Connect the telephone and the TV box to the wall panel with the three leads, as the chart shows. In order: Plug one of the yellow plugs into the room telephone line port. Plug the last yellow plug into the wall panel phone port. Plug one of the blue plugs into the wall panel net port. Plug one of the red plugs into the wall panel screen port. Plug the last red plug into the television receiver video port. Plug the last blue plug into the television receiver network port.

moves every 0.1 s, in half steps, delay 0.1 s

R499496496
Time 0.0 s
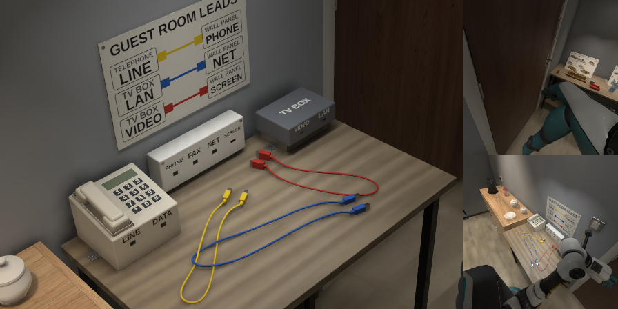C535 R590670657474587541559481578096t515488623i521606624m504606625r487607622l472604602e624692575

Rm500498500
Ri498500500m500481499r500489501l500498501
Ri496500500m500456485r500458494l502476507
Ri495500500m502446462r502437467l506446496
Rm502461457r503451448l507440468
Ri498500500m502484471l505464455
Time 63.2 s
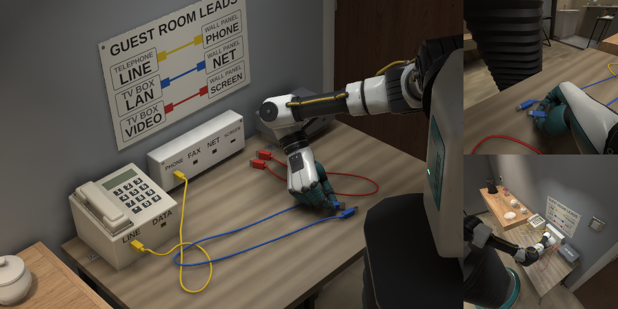C535 R532760573556582485473501404000t515536624i516558625m507544566r490541558l479540553e571688569

R501470498
R499468498
R501472498m500501499r499501499l500501499
hold
hold
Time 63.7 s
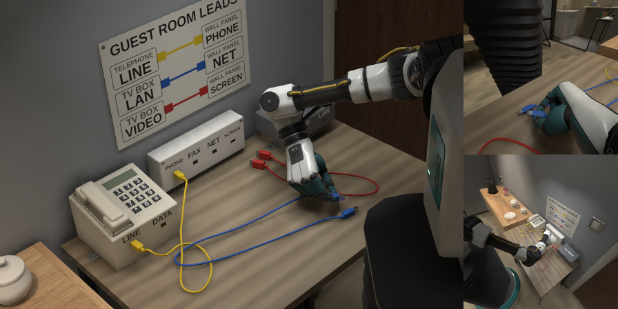C535 R532754573556582485473501404000t515536624i516558625m507545563r490542556l478542551e573682573

hold
hold
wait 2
R494480500500502500500
R489466504499506498500
R481460508500518492500
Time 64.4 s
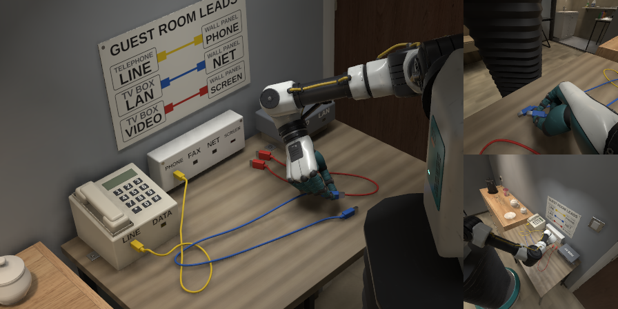C535 R531751573556582484472501404000t515536624i516558625m507545563r490542556l478542551e573680574

R481470508498532486500
R479478506498544480500
R477484507497548478500
R477488507497550476500
R478490509497552476500
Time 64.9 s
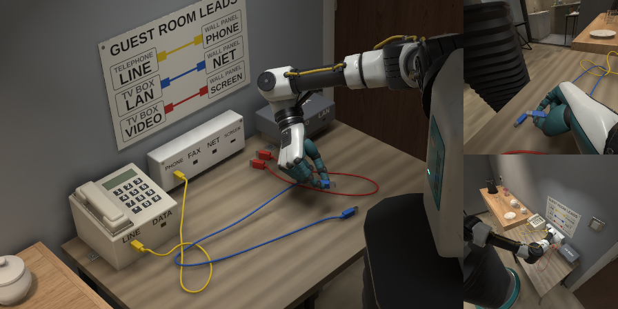C535 R526746575559572463442506419000t515536624i516558625m507545563r490542556l478542551e570678575

R480492508496550474500
R478490511494550475500
R478492509494548475500
R478492511494550475500
R476492511492548473500
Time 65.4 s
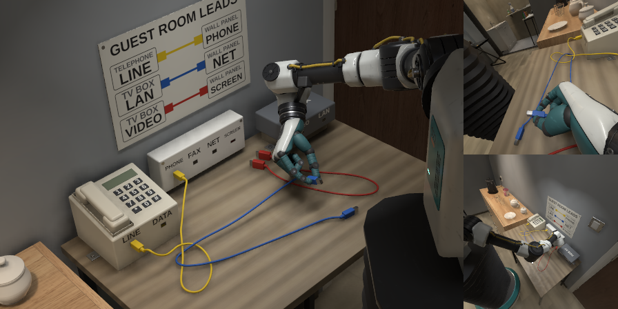C535 R520745577552557436416519449000t515536624i516558625m507545563r490542556l478542551e568678575

R477492513492550473500
R476494511490548474500
R479494513489548472500
R477494513489546472500
R477494515489546472500
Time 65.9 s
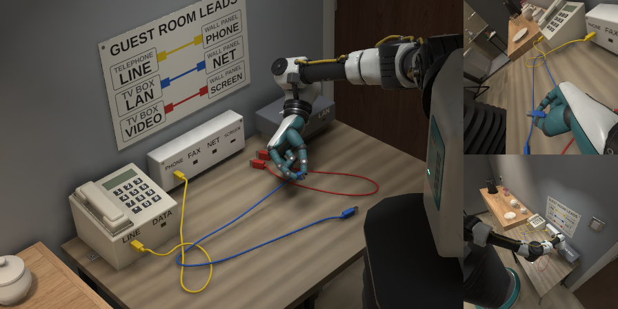C535 R513743580532540414409537483000t515536624i516558625m507545563r490542556l478542551e568678575

R476496516487546472500t504525489i505476489r500501500
R476496516485548471500
R476496516485546471500
R476496518485546471500
R476498518483546472500
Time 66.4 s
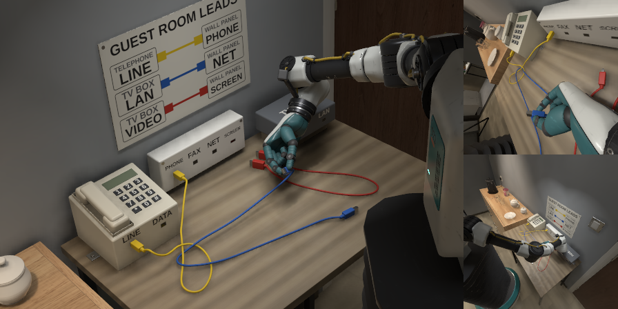C535 R506743584504524403419558511000t516537623i516558625m507545563r490543556l478542551e569677575

R474498518481546472500
R474500518481544472500
R474500518481544472500
R474500518479544473500
R475500520479546473500
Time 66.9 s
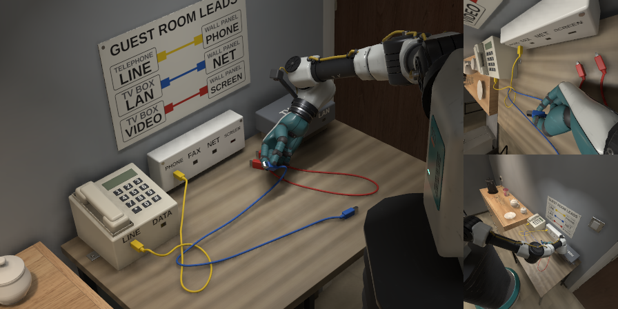C535 R498743590471510405443578526000t516537623i516558625m507545563r490543556l478542551e571676576

R475500520479544473500
R475500520477544473500
R474500518478544475500
R476502518478546475500
R476502518476546476500
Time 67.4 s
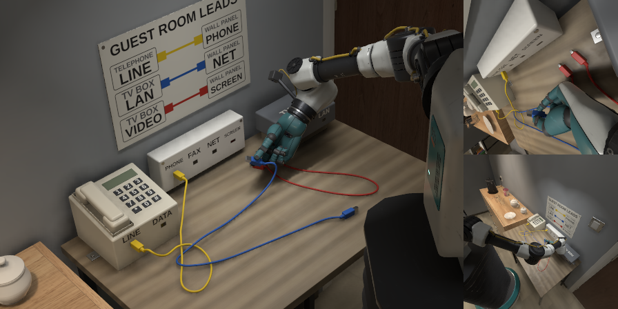C535 R491744596439503421471592526000t516537623i516558625m507545563r490543556l478542551e574673577

R477502520474546477500
R477502520474546477500
R478504517475544478500
R477506515475544480500
R479508515475546480500
